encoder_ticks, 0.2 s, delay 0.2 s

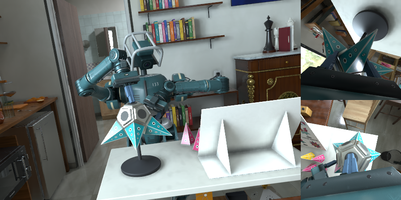R joints 110 18 -74 69 -91 94 27, 576 -56 308, 40 19 -90, 43 -90 0, 0. L joints 96 37 -85 113 -114 47 -118, 509 -18 193, 54 -63 -55, 55 77 -34, 75. Torso joints 271. Base. Camera 1589 21 512, -98 0 -21, 2 99 -12
3302,2253,1202,2831,1007,3115,2356,0,3142,2466,1076,3331,756,2584,711,75,271,0,0,2048

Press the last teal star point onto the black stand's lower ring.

3292,2252,1196,2829,1010,3116,2352,0,3147,2442,1077,3293,766,2580,692,66,270,0,0,2048
